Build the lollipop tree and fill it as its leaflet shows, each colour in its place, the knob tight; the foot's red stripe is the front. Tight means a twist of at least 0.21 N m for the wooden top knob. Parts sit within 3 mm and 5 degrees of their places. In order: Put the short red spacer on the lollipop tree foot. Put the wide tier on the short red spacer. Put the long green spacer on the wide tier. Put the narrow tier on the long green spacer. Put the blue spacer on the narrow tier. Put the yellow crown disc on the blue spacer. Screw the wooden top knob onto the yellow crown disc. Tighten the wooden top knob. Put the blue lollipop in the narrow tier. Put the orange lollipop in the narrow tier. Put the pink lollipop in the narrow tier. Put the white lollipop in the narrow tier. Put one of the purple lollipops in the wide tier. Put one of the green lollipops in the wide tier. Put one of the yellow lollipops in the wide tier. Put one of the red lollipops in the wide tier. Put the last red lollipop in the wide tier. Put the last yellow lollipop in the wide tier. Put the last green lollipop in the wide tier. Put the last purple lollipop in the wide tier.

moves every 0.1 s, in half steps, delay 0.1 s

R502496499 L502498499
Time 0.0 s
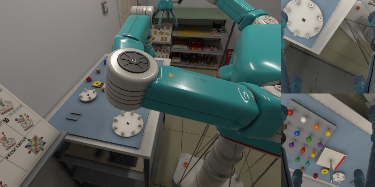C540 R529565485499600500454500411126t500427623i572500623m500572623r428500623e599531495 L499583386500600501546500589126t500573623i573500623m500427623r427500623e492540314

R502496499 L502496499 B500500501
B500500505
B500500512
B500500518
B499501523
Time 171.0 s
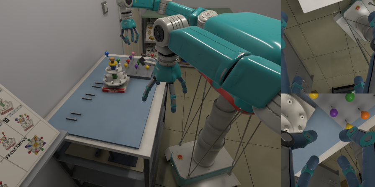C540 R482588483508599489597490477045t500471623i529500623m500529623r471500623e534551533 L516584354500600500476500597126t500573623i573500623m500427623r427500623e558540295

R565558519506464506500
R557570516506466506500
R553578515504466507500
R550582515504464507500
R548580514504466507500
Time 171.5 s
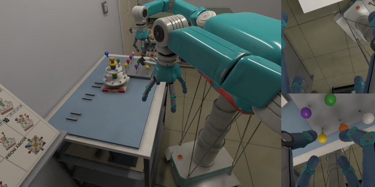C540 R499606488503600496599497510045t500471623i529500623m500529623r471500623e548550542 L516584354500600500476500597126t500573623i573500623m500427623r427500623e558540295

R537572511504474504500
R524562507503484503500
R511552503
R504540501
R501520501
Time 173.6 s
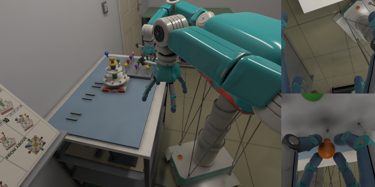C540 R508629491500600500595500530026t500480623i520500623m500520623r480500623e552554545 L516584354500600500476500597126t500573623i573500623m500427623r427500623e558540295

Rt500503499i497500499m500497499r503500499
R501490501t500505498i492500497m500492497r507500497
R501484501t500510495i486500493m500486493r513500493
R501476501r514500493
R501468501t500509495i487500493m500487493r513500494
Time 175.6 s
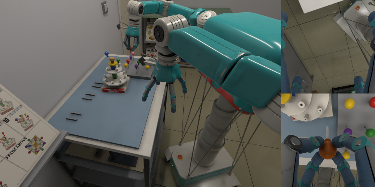C540 R479594473480597488585524548020t500483622i516500622m500516622r483500622e536555534 L516584354500600500476500597126t500573623i573500623m500427623r427500623e558540295

R460484475496492510500
R476502482
R487514490
R496512496
R501504501501500501500
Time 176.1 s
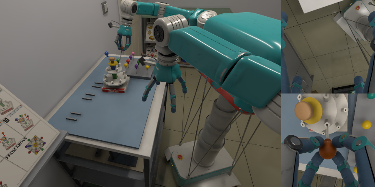C540 R468591467474595483580531551020t500483622i516500622m500516622r483500622e529557529 L516584354500600500476500597126t500573623i573500623m500427623r427500623e558540295

R504498501r513499494
hold
hold
hold
hold
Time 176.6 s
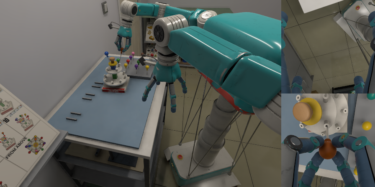C540 R468592467474595484580531552020t500483622i516500622m500516622r483500622e529557529 L516584354500600500476500597126t500573623i573500623m500427623r427500623e558540295

hold
hold
hold
hold
hold
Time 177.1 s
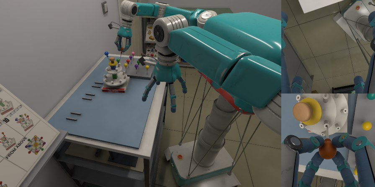C540 R468592467474595484580531552020t500483622i516500622m500516622r483500622e529557529 L516584354500600500476500597126t500573623i573500623m500427623r427500623e558540295

hold
hold
R500498500494500497500
R499500501490498496500
R500502503493498499500
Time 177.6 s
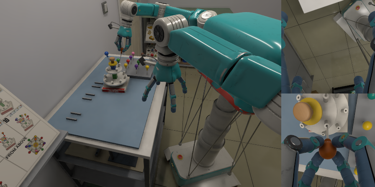C540 R468593467474595482580531551020t500483622i516500622m500516622r483500622e529558529 L516584354500600500476500597126t500573623i573500623m500427623r427500623e558540295

R501502501e504498504
R499506499e500498500
R496512496
R494520494
R494522494
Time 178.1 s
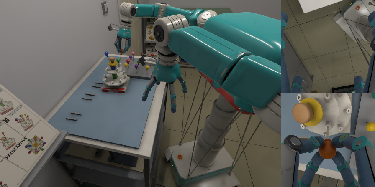C540 R467595467475595479580532551020t500483622i516500622m500516622r483500622e530558529 L516584354500600500476500597126t500573623i573500623m500427623r427500623e558540295

R497512497
hold
hold
hold
Rt500505498i493499497m500493497r507499497
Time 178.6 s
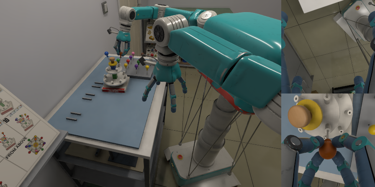C540 R466599466475595479580532551020t500483622i516500622m500516622r483500622e529560529 L516584354500600500476500597126t500573623i573500623m500427623r427500623e558540295

Rt500499500i499500500m500499500r501500500
Rt500498500i501500500m500501500r499500500
Rt500498500i503500500m500503500r497500500
Rt500497500i504500500m500504500r496500500
Rt500492500i509500500m500509500r491500500
Rt500492500i509500500m500510500
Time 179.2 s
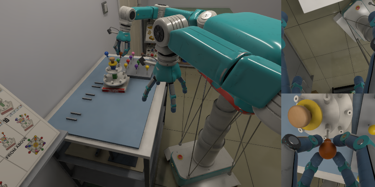C540 R466599466475595479580532551026t500480623i519500622m500519622r480500622e529560529 L516584354500600500476500597126t500573623i573500623m500427623r427500623e558540295

Rt500493500i508500500r493500500
Rm500505501r496500501
hold
hold
hold
R506484503
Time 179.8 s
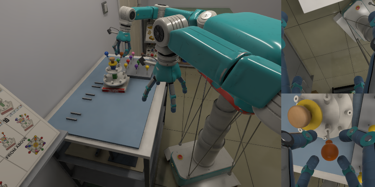C540 R466599466475595479580532551045t500471623i529500623m500529623r471500623e529560529 L516584354500600500476500597126t500573623i573500623m500427623r427500623e558540295

R511462508
R516456532497504500500
R522470566494510497500
R524488593491514497500
R525498606489518497500
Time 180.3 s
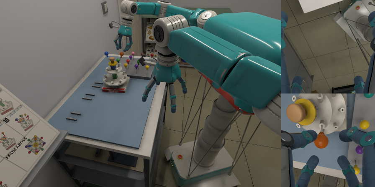C540 R469592473475594478582532547046t500471623i529500623m500530623r471500623e535556534 L516584354500600500476499597126t500573623i573500623m500427623r427500623e558540295

R525504609489520497500
R524506607489520497500
R522514606487520496500
R522528603487520496500
R521544596489520497500
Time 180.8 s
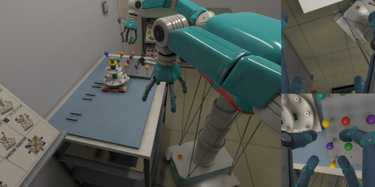C540 R475595503473592472590534528046t500471623i529500623m500530623r471500623e556547546 L516584354500600500476500597126t500573623i573500623m500427623r427500623e558540295

R518560587489520497500
R516572578489520497500
R516582569489520497500
R511580555490516496500
R506574537491512497500
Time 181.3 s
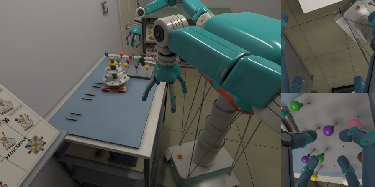C540 R480615527470589467594533504046t500471623i529500623m500530623r471500623e564544548 L516584354500600500476500597126t500573623i573500623m500427623r427500623e558540295

R499562516496508499500
R493548499
R491530492
R496510493
hold
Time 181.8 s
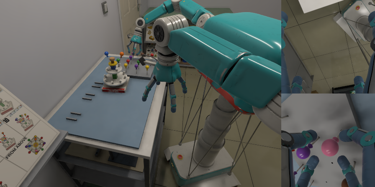C540 R479629529470589466595532499046t500471623i529500623m500530623r471500623e562551549 L516584354500600500476500597126t500573623i573500623m500427623r427500623e558540295

hold
hold
hold
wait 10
R504496504t500506501i494500501m500492500r508500500
R504496507t500511501i489500501m500488500r511500500
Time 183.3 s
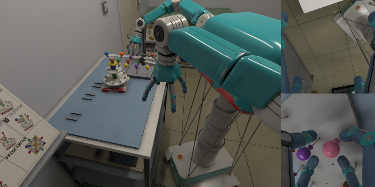C540 R479629529469589466595532499043t500472623i529500623m500528623r472500623e562551549 L516584354500600500476500597126t500573623i573500623m500427623r427500623e558540295

Rt500509500i491500500m500494499r508500499
R501496501t500509497i486500495m500486495r514500495
Rt500503500i496500500m500497500r503500500
Rt500509496i488500494m500487495r512500495
Rt500517491i476500486m500477487r523500487
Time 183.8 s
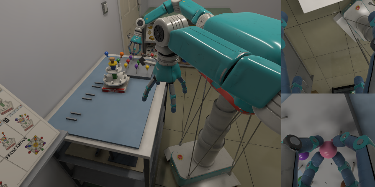C540 R479629530469589466595532499023t500482623i518500623m500518623r482500622e562551549 L516584354500600500476500597126t500573623i573500623m500427623r427500623e558540295

Rt500520488i472500482m500473482r527500482
Rt500515491i477500486m500478486r522500486
Rt500513493i480500489m500480489r519500489
R503490500t500512494i482500490m500482490r517500490
R503484500r517500491
R501476501t500511494i483500491m500483491
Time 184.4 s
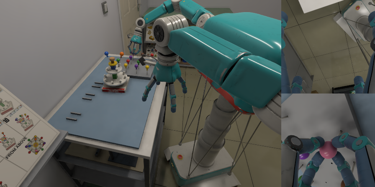C540 R479628530469589466595532499020t500484622i516500622m500516622r484500622e562550549 L516584354500600500476500597126t500573623i573500623m500427623r427500623e558540295

R501468501r516500491
R501458501i484500491m500484491
R501450501t500511495i484500492r516500492
R503444503m500484492
R503446500
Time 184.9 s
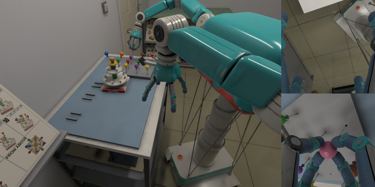C540 R479618530469589466595532499020t500483622i517500622m500517622r484500622e564546548 L516584354500600500476500597126t500573623i573500623m500427623r427500623e558540295

R496446487501502499500
R488444475503504497500t500510495i486500493m500486493r514500493
R481430462504506496500t500509495r513500493
R477414449506506494500i487500494m500487494r512500494
R475408445507506493500t500508496
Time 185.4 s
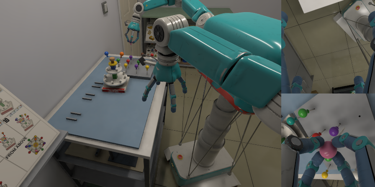C540 R476602524471590469595530497020t500483622i517500622m500517622r483500622e564542547 L516584354500600500476500597126t500573623i573500623m500427623r427500623e558540295

R474406444507506493500m500487493r513500493
R471406441506506494500t500509496i486500493m500486493r514500493e439522479
R470410437506506494500e428516468
R465424427507506493500e413516454
R459440416507508493500e409508442
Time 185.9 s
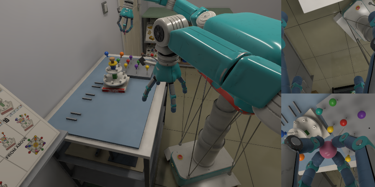C540 R468577507475594476597524493020t500483622i517500622m500517622r484500622e550547543 L516584354500600500476500597126t500573623i573500623m500427623r427500623e558540295

R457460407507508493500
R455476403507506493500i487500493m500487493r513500493
R454488399507506493500
R452494400507506493500
R452496400506506494500
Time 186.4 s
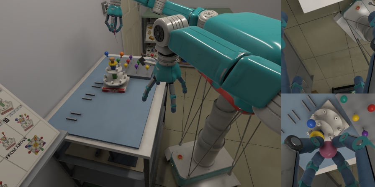C540 R455570481481597484598517488020t500483622i517500622m500517622r484500622e526548523 L516584354500600500476500597126t500573623i573500623m500427623r427500623e558540295

R455500400506508494500
R456510402507508493500t500510495i485500493m500486493r514500493
R457524407507508493500
R462546418507506496500
R470564434506506497500
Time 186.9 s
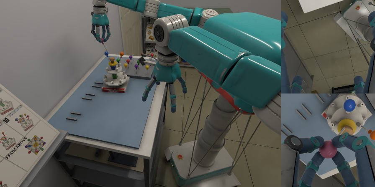C540 R442575455488599491598510482020t500483622i517500622m500516622r484500622e511546492 L516583354500600500476500597126t500573623i573500623m500427623r427500623e558540295

R480564455504506496500
R490556473503504497500
R500544489
R506532500
R506516506500500500500
